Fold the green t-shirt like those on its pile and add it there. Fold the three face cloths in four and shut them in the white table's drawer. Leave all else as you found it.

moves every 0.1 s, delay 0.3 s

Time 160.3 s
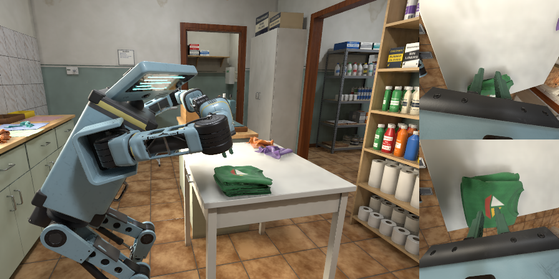C515 R525585501531594514585466540024e506542417 L513586548535594501594465502024e451530613

B521538500
B521539500
B521539500
B521539501
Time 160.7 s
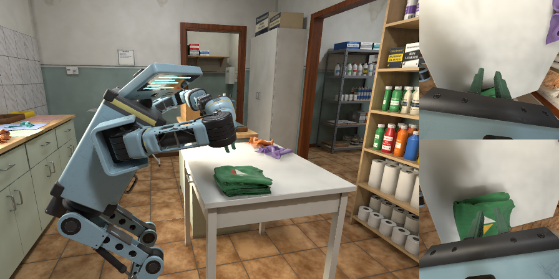C515 R530585520531594514585466540024e511542435 L517586567535594501594465502024e456530631

B521538501
B521538500
B520537500
B520536500
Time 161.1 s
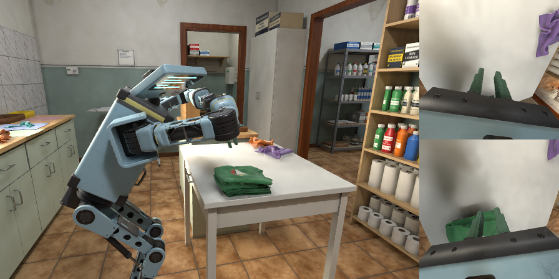C515 R535585539531594514585466540024e516542455 L522586586535594501594465502024e461530651

B519535501
B518534501
B518533500
B517531500
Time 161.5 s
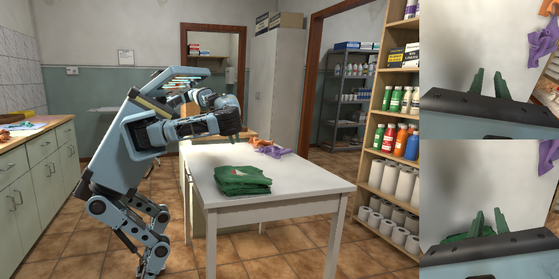C515 R539585557531594514585466540024e520542473 L527586604535594501594465502024e465530669

B515528500
B514526500
B513524500
B512521500
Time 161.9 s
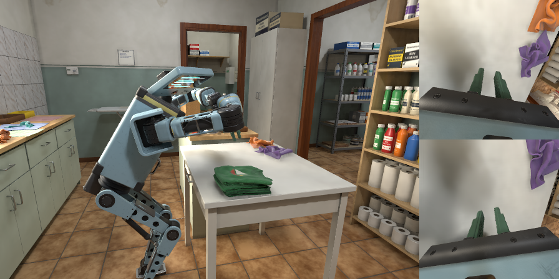C515 R544585574531594514585466540024e524542488 L531586621535594501594465502024e469530684

B510518500
B508516501
B507513501
B506510500
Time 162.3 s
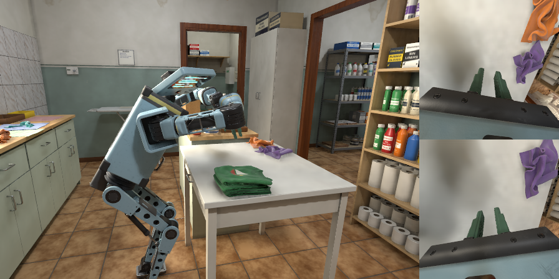C515 R546585583531594514585466540024e527542499 L533586630535594501594465502024e472530694

B504507500
B502504500
hold
hold
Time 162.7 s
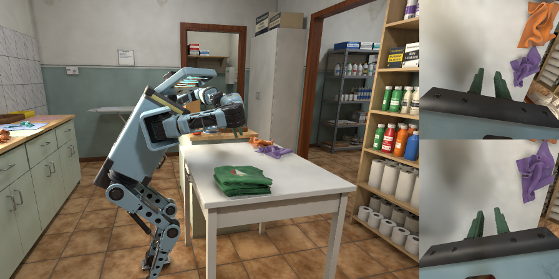C515 R547585588531594514585466541024e529542504 L535586636535594501594465503024e473530700

hold
hold
hold
R505501498501503500512 L504501501500501500512
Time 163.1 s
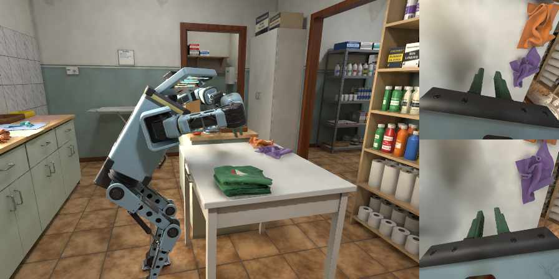C515 R547585588531594514585466540024e529542504 L535586636535594501594465503024e473530700

R511502495502507501500 L509502501501501501500
R517503493504511502500 L514504501502502502500
R520504492505514502500 L517505501502503502500
R522504492505515502500 L518505501502503502500
R522505494505515503500 L518505501502503502500
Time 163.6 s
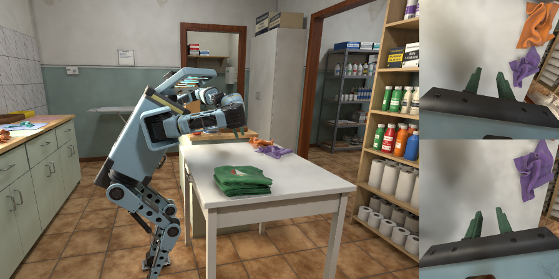C515 R550585587531594514588466533036e528543503 L537586636534594502594466501036e475530698

R522505495505515503500 L518506501502503503500
R522505496505515502500 L518506501502502503500
R522505497505515502500 L518505500502502502500
R522506498505515502500 L518506500502503501500
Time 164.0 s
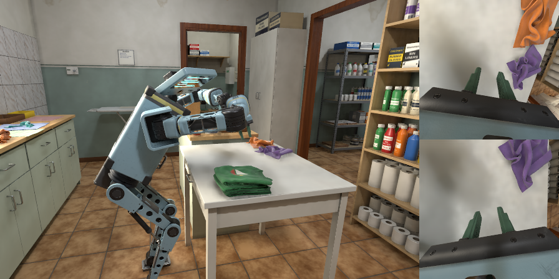C515 R560588584530594514594468510036e529546501 L545589636531595503595470496036e480533694

R522506500505515502500e502502505 L518506500502503502500
R521506501505515502500 L518506499502503502500
R521506502505515502500 L518506499502503502500
R521506503506515502500 L518506499501502502500
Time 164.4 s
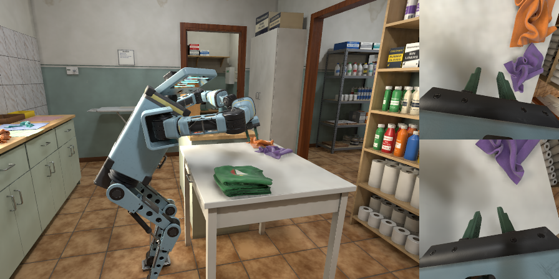C515 R570590582530594515595472485036e529548502 L553591637527596505596473491036e485535689

R521506505506515502500 L517506498500502502500
R521507505506515502500 L517507497500503502500
R521508507506515502500 L518506497500502502500
R521508508506515502500 L518507497500502502500
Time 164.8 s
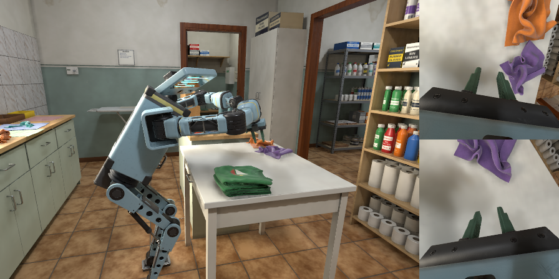C515 R579593583530594515589477461036e531551506 L561594636524597506596477487036e489538682

R520507509506514502500 L517507496500502502500
R520508510506514502500e502503517 L517507495500502502500
R520508512506515502500 L517507495500502503500
R520508513506515502500 L518508495500502503500
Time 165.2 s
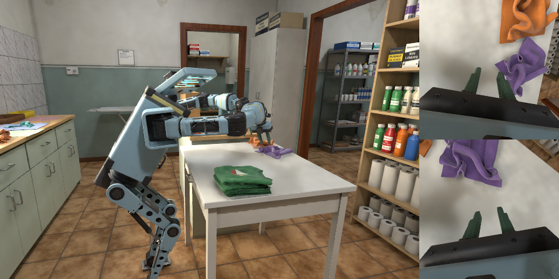C515 R589596586531594517579485440036e532554513 L569597635520598505597481483036e494542674

R520509514506515502500 L518509494500502502500
R520509514505514501500 L517507494500502502500
R516507512504511501500 L513506495500502501500
R511505509504508501500 L509504496500502501500
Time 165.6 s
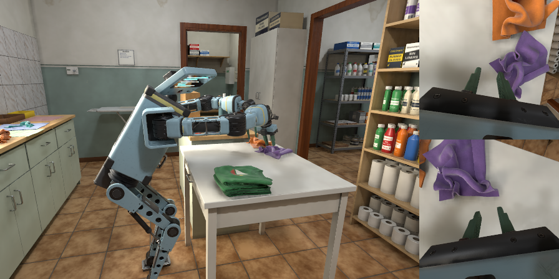C515 R597600592531593518563494423036e532556523 L577601632516599504597486480036e499546662

R505502505 L505502498
hold
hold
R500500500
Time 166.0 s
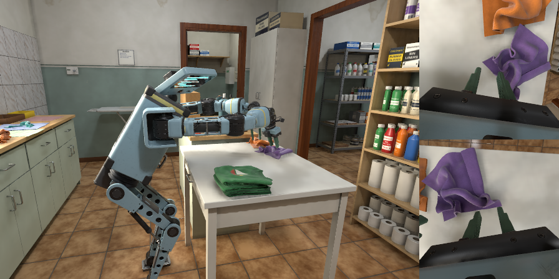C515 R604603596532593519551500414036e532558531 L581603630513599503597488477036e501550651

R501500500500501500491 L500500500500500500492
R501501499500500500500 L500500499501503500500
R500501497 L500500497502507500500
R500502496500498500500 L501501495504511500500
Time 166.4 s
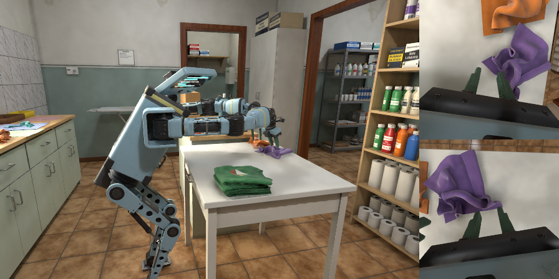C515 R604603596532593519551500414036e532558531 L582603630513599503597488477035e500550651

R501502495500498500500 L501503495505514500500
R501504496500498499500 L500505495505515500500
R501505497500497499500 L500506497506515500500
R501507498500497500500 L501507497506515500500
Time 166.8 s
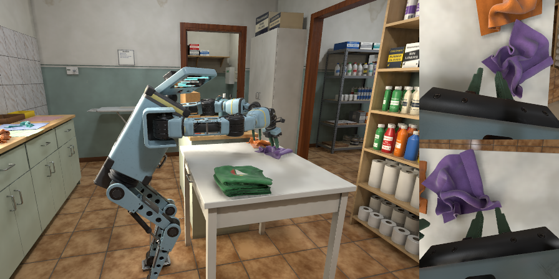C515 R604604595532593520552500415027e532558530 L582603629514599506593489464028e501550649

R501508498501498500500 L501508497505515500500
R501509499501498500500 L501509498505515500500
R502509499500498500500 L501510499506515500500
R502510500500498499500 L500511499505515500500
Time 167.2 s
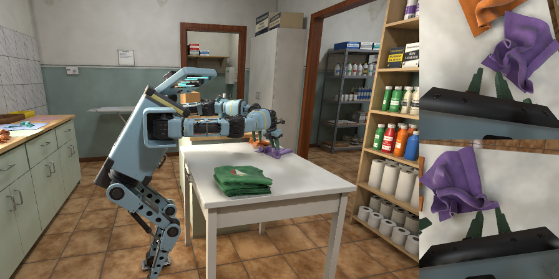C515 R604606594532592521555500417027e532560528 L582606627516598510582493443028e501551648

R502511501500498499500 L501513500505513500500
R503514502 L503516501503508500500
R505516503500499500500 L505518501
R506514502 L506517502
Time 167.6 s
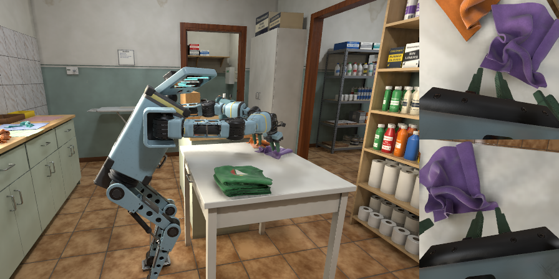C515 R605611593532592522558500418027e532563528 L582611627519597514567498426028e501553649

R504511502 L505514502
R502506501 L503508501
hold
hold
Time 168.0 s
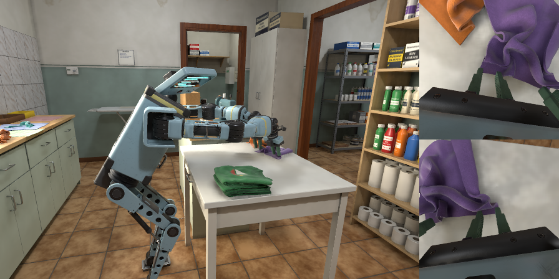C515 R607617595532592523559500419027e532566531 L584618627519597515563499422028e501558644

R500500500
hold
hold
hold
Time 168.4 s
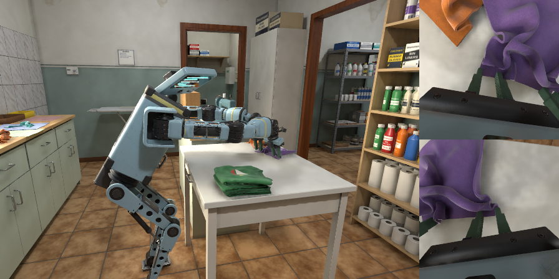C515 R607618595532592523559500419027e532566532 L585620627519597515563499422028e501559644

hold
R500501500 L500501500
R501502501 L500503501
R501502501 L501504501
R501502501 L501504501
R501502501 L500504500
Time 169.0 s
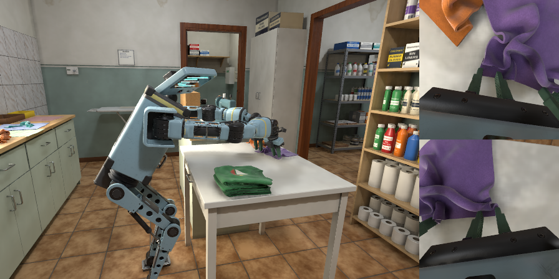C515 R608618595532592523559500419027e532566532 L585620627519597515563499423028e501559644

L500503500
R500501500 L501503500
R500502500 L501503500
R501502500 L501503500
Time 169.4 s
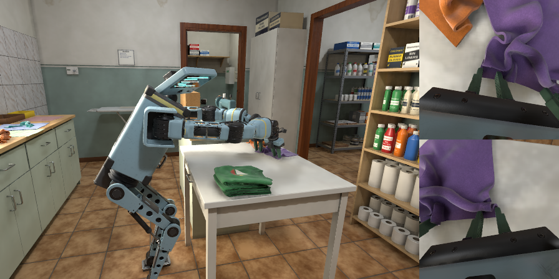C515 R608619595532592523559500419027e532567533 L585622628519597515563499423028e501560643

R501502501 L501504500
hold
hold
hold
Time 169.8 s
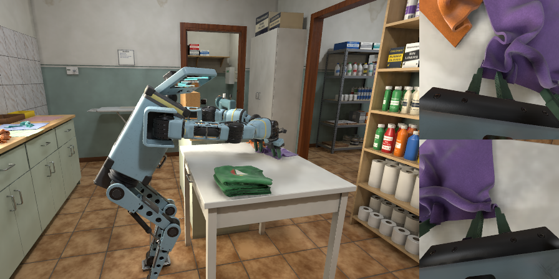C515 R608620595532592523559500419027e531567534 L585622628519597515563499423028e501561641

R501501500
R501502500
R501503501
hold
R501502500 L501504500
R501502500
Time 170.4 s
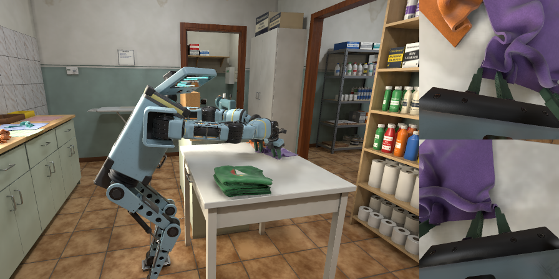C515 R608620595532592523559500419027e531567534 L585622628519597515563500422028e501561641

R501503500
hold
R501502500
hold
hold
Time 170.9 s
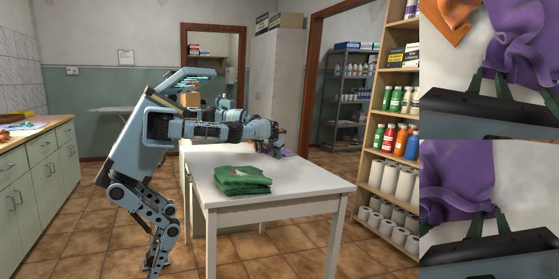C515 R608621595532592523559500419027e531567534 L585622628519597515563500422028e501561641

hold
R501503500
hold
R501503501
hold
hold
R501504500
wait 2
R501504500500500500497 L501504500500500500497
hold
L501504501500500500497
R501504500500500501497
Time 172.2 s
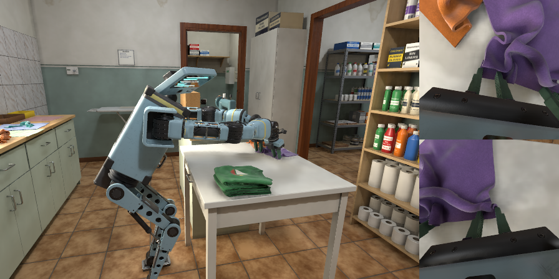C515 R608621595532592523559500419027e531568535 L585622628519597515563500422028e501561641

L501504501500500500497
R501504500499500500497
L500504501500500500497
R501504500500500500497
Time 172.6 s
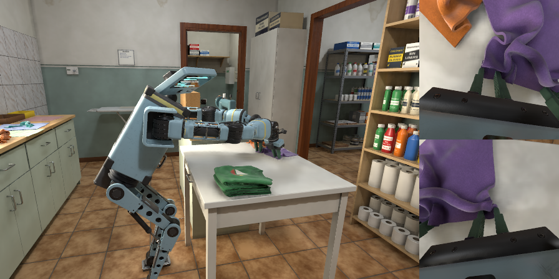C515 R609621596532592523559500419022e531568535 L585622628520597515563499422020e501561641

L501505500500500501497
R500504500500500500497
L500504500500500500497
R501504500499500501497
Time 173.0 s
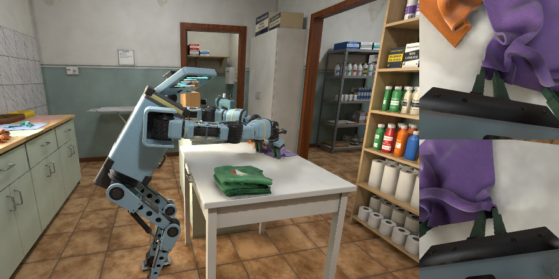C515 R609621596532592523559500419016e531568535 L585622628520597515563499422015e501561641

L500505501499500500497
R501504500500500500497
L500504501500500501497
R500504500499500500497
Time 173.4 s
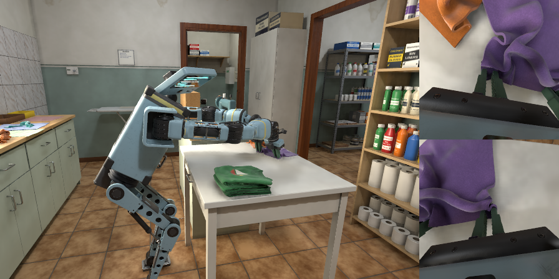C515 R609621596532592523559500419011e531567535 L585622628520597515563499422009e501561642

hold
R501505500
R501505500500500501500
hold
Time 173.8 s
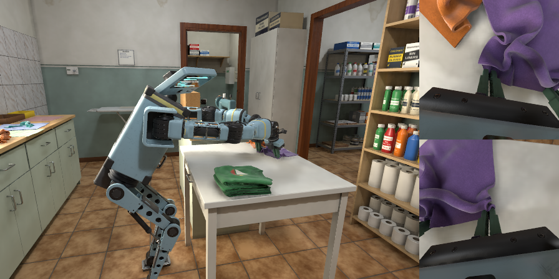C515 R609620596532592523559500419005e531567535 L585622628520597515563499422005e501561642

R500504499499500500507
R500504499499500500500
R501505500
hold
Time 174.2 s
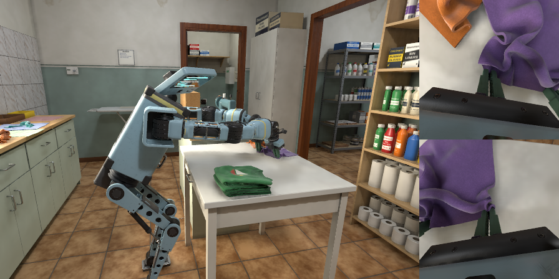C515 R609620596532592523558500419005e531567535 L585622628520597515563499422005e501561642

hold
R500504500
L500505500
hold
